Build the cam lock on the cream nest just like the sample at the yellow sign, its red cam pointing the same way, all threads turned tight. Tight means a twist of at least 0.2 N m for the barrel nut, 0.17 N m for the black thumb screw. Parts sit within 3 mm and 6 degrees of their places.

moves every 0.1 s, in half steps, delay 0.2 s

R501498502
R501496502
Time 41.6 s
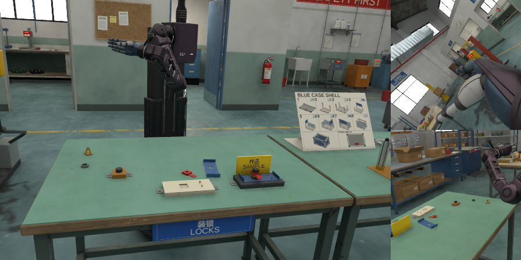C518 R412513597415487449449491586080t513490603i518589604m503590605r489590602l476588586e482563648

R503488498498498504500
R506472491494494513500
R510452482490490522500
R517432473488484531500
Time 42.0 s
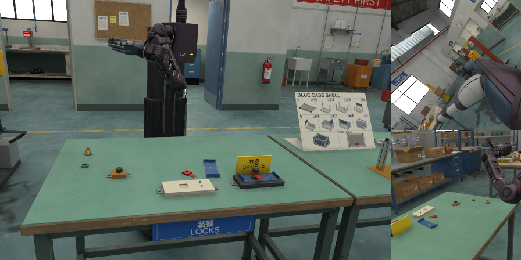C518 R413510596416483448448491585080t513490603i518589604m503590605r489590602l476588586e482562647

R525418468486480539500
R535408465487478548500e456502478
R541408461491478555500
R547418455500478561500
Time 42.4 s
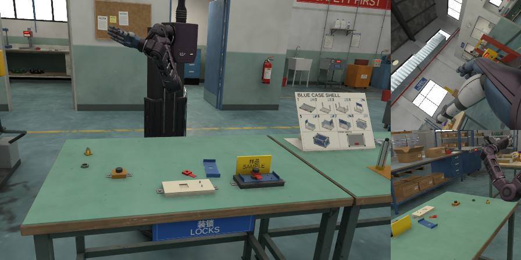C518 R418495590430460441442485580080t513490603i518589604m503590605r489590602l476588586e475563643

R551442450514482569500
R550476444527488575500
R545506440536494579500e366524526
R542532434543498582500e354514533
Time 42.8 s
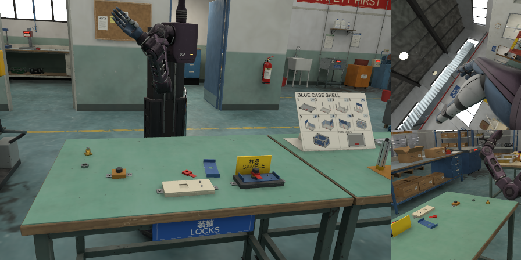C518 R428482580460440431445455571080t513490603i518589604m503590605r489590602l476588586e459566642

R542556430551502586500e348500539
R541578426554502589500e347484542
R538602425557502594500
R532624429560502597500
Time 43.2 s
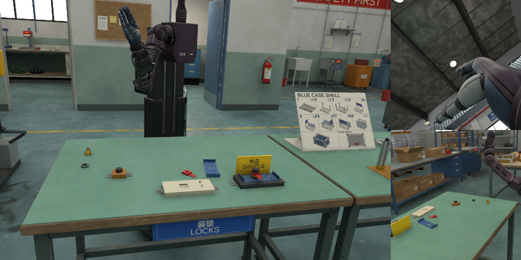C518 R438495563495454411490412546080t513490603i518589604m503590605r489590602l476588586e431566648

R519646435563504602500
R503668444566504605500
R489682451571500604500
R486680455582492581500
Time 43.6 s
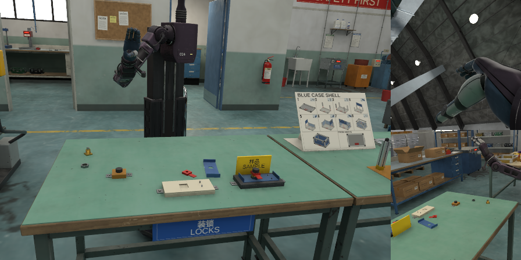C518 R442520552510490401545412514080t513490603i518589604m503590605r489590602l476588586e404554654

R492654449600490533500
R490618445616502483500
R473576448619524453500
R448540461609546448500
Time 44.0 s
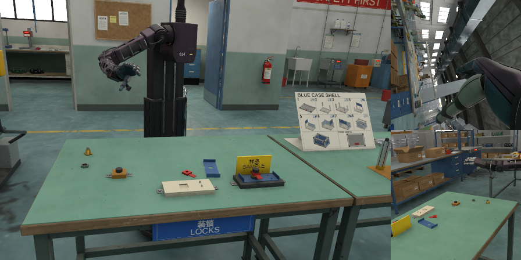C518 R440553542512552416569435470080t513490603i518589604m503590605r489590602l476588586e392531646

R440514483591556456500e505392455
R457502503569552472500e506414471
R475498517550544486500e505436481
R487500524538540493500e500462493
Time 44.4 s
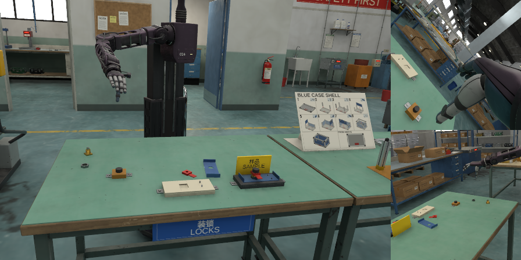C518 R430560538513590458534456417080t513490603i518589604m503590605r489590602l476588586e393511635

R482498528529540498500
R469494526523544500500
R458490528517546501500
R451488528512548500500
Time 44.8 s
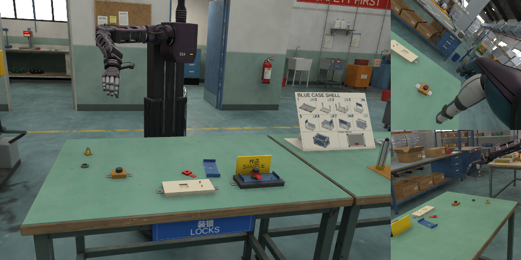C518 R425560543506597476507475403080t513490603i518589604m503590605r489590602l476588586e393504635

R446486526507550500500e490476511
R443486526503550501500e488490515
R444486527498550501500e484500517
R444486527496548500500
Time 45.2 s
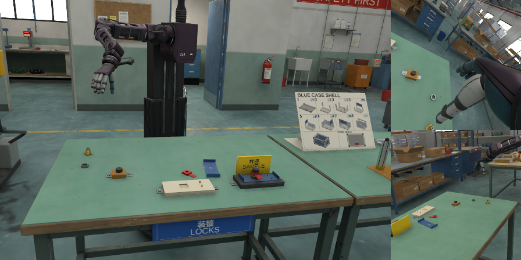C518 R414558548499598480475481405080t513490603i518589604m503590605r489590602l476588586e391499637

R448488527494544499500e486500516
R451490528493540500500
R457490526492538498500e486508516
R462492526491534501500e488508515
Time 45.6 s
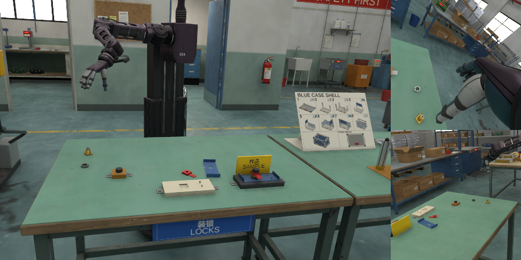C518 R403556553494597478448478418080t513490603i518589604m503590605r489590602l476588586e389498641

R469492522490530499500e490510511
R474494518493524500500e494504509
R479496515493520500500e494502509
R484496512496516500500e496504505
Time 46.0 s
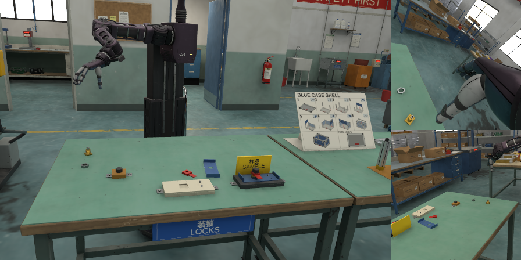C518 R395554557489596473431474433080t513490603i518589604m503590605r489590602l476588586e387499643

R492496510496510500500
R497498507498506501500
hold
R503500501500500500500
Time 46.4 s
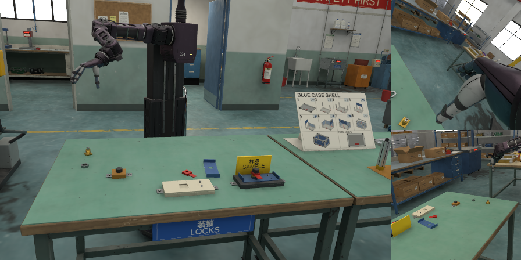C518 R393554559487595472427472438080t513490603i518589604m503590605r489590602l476588586e386499644

hold
R503498501
hold
R501502502
R503512501e502514499
R503524501e499530498
R503538501e500542500
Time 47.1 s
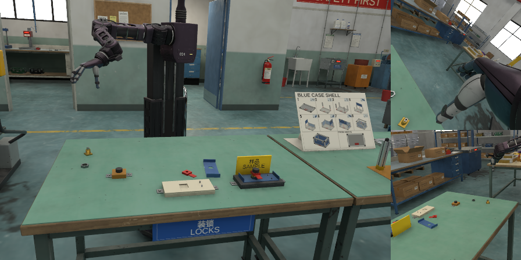C518 R393555559487595472427472438080t513490603i518589604m503590605r489590602l476588586e386500644

R503548501e501544497
R501552502e502544496
R503546501e501542497
R501540502e502540499
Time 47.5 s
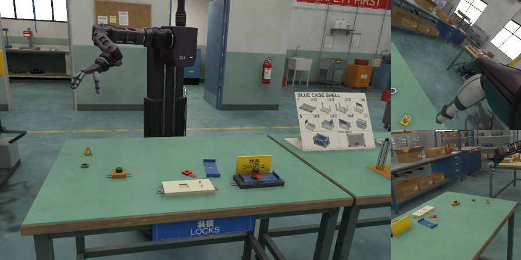C518 R393562559487595472427472438080t513490603i518589604m503590605r489590602l476588586e386508644

R503536501e502540499
R501540502e500544500
R503548501e502548499
R501550502e502550499
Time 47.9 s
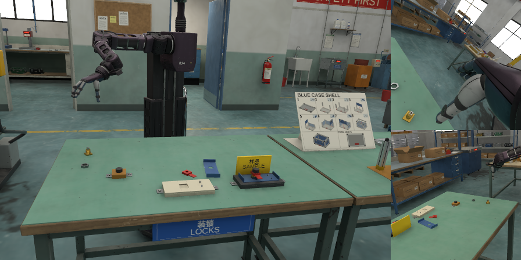C518 R393571558487595472427472438080t513490603i518589604m503590605r489590602l476588586e386516644

R503550501e502552499
R501550502e500552500
R503550501e502552499
R501546502e500550500
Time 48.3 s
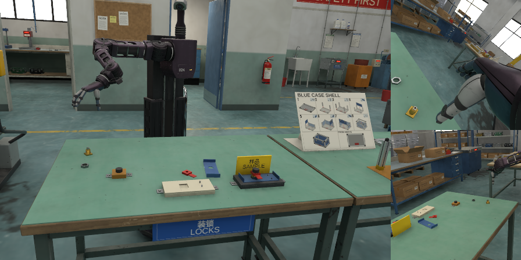C518 R393580558487595472427472438080t513490603i518589604m503590605r489590602l476588586e387526644

R503546501e500552500
R501546502e500552500
R503542501e500550500
R503530501e498542501
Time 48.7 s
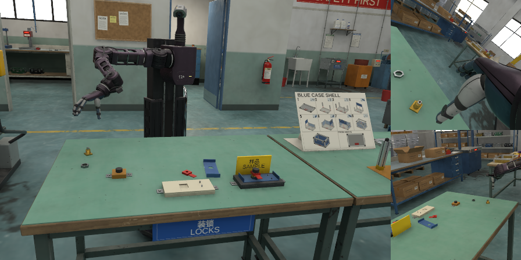C518 R393590558487595472427472438080t513490603i518589604m503590605r489590602l476588586e386536644

R503516501e499524503
hold
hold
hold
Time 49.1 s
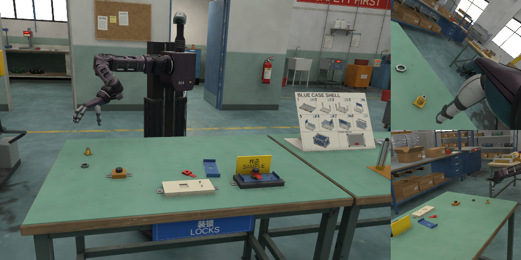C518 R393595558487595472427472438080t513490603i518589604m503590605r489590602l476588586e386541644

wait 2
Rr500498500
Ri501500500m501500500r500479500l501492504
Ri502500500r501454487l503466504
Rm502500500r502450465l506448486
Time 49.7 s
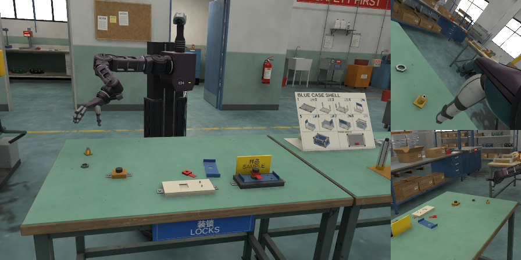C518 R393595558487595472427472438080t513490603i518589604m504590605r489584603l477586587e386541644

Rr502468458l505456465
Rr501488470l503479463
Rl501496479
Rr500500497
